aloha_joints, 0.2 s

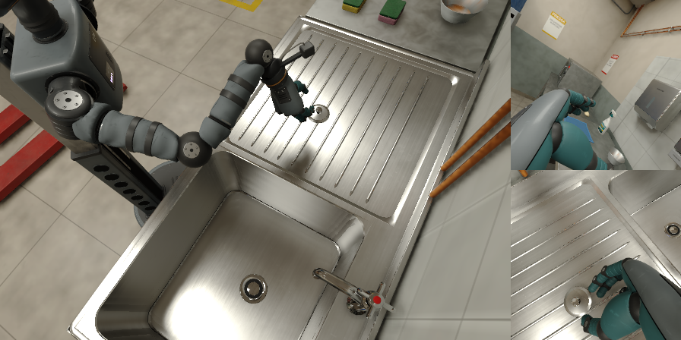R joints 70 29 -53 81 -138 99 -34, 603 -176 387, 55 40 -73, -5 -86 -51, 33, tips 15 23 124, 24 71 125, 6 71 125, -10 41 66, -21 39 60. L joints 77 82 -35 144 -142 79 -43, 433 243 698, 88 -44 -16, -47 -84 -28, 96, tips 15 12 123, 21 -106 124, 4 -106 125, -13 -107 122, -28 -104 102. Torso joints 743. Camera 403 -682 1107, 2 43 -90, 97 -24 -9
[1.338, 1.425, -0.603, 2.517, -2.477, 1.375, -0.758, 1.00, 0.015, 0.012, 0.123, 0.021, -0.106, 0.124, 0.004, -0.106, 0.125, -0.013, -0.107, 0.122, -0.028, -0.104, 0.102, 1.214, 0.515, -0.933, 1.410, -2.413, 1.729, -0.599, 0.35, 0.015, 0.023, 0.124, 0.024, 0.071, 0.125, 0.006, 0.071, 0.125, -0.010, 0.041, 0.066, -0.021, 0.039, 0.060, 0.743]

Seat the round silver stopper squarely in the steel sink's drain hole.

[1.338, 1.426, -0.602, 2.517, -2.475, 1.374, -0.758, 1.00, 0.015, 0.012, 0.123, 0.021, -0.106, 0.124, 0.004, -0.106, 0.125, -0.013, -0.107, 0.122, -0.028, -0.104, 0.102, 1.305, 0.467, -1.116, 1.339, -2.426, 1.720, -0.613, 0.35, 0.015, 0.023, 0.124, 0.024, 0.071, 0.125, 0.006, 0.071, 0.125, -0.010, 0.041, 0.066, -0.021, 0.039, 0.060, 0.742]
